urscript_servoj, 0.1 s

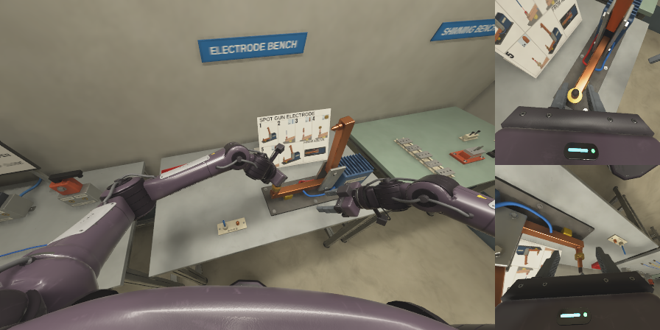R joints 86 89 -109 119 -38 6 -119, 430 -276 211, 33 47 -82, -82 57 0, 70. L joints 56 17 -71 90 -49 -36 -99, 538 -119 217, 42 -49 -77, -76 -65 0, 35. Torso joints 938. Base. Head 2 50. Camera 133 -1 765, 64 2 -77, 3 -100 0
servoj([1.4983, 1.5560, -1.9111, 2.0742, -0.6616, 0.1004, -2.0809]) # right
rq_move(93) # right
servoj([0.9756, 0.3052, -1.2364, 1.5655, -0.8507, -0.6317, -1.7333]) # left
rq_move(174) # left
set_torso([0.938])
set_base([0.000, 0.000, 0.0000])
set_head([0.0323, 0.8714])

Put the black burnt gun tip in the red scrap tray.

servoj([0.9583, 0.3079, -1.2638, 1.5403, -0.7927, -0.6192, -1.7750]) # left
rq_move(180) # left
set_base([0.000, 0.000, -0.0001])
